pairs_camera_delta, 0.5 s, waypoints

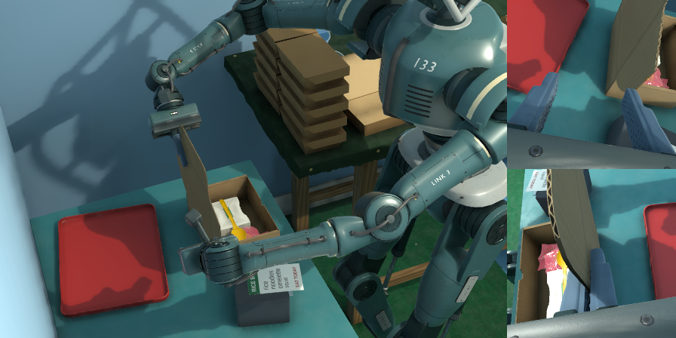R -149 -20 1834, 31 93 -22, -93 25 -25, 2. L -108 159 1645, -26 -3 96, 93 -26 25, 62. Base. Camera 1349, -4 -77 -64

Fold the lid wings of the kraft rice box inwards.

R: position x=+0 y=+0 z=+0 grip=-2 | L: position x=+0 y=-19 z=+35 | base forward=+0 left=+0 turn_left=+0.0
